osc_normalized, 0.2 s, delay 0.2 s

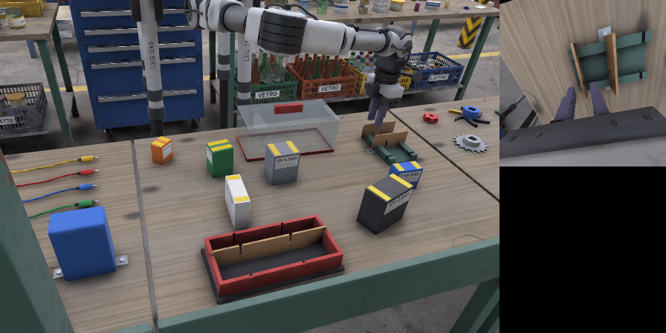R 519 432 869, 0 -1 -100, 100 0 0, 26. Base. Camera 1349 -242 1413, -76 27 -59, 30 95 4

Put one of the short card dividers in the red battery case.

[-0.001, 0.002, -0.043, -0.002, 0.002, -0.013, 1.00, 0.000, 0.000, 0.000]
